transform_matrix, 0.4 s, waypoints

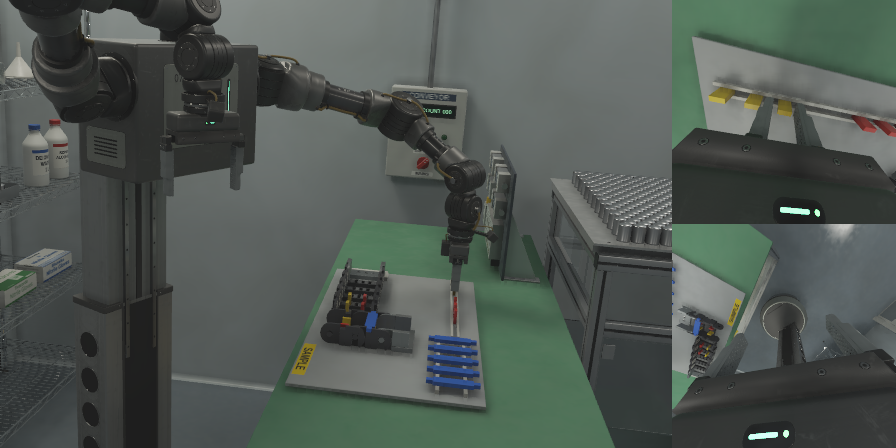R 390 -260 408, 1 0 -100, -33 -94 0, 110. L 478 582 41, 0 0 -100, 45 -89 0, 30. Base. Camera 1267 -1162 687, -54 80 -26, 82 57 6
right matrix: 0.943 -0.333 0.005 0.390 -0.333 -0.943 0.003 -0.260 0.004 -0.004 -1.000 0.408; gripper: 0.110
left matrix: 0.893 0.451 -0.003 0.478 0.451 -0.893 -0.002 0.582 -0.004 0.000 -1.000 0.041; gripper: 0.030
base: 0.000 0.000 0.000

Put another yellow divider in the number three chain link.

left matrix: 0.893 0.451 -0.002 0.478 0.451 -0.893 -0.001 0.582 -0.003 0.000 -1.000 0.041; gripper: 0.003
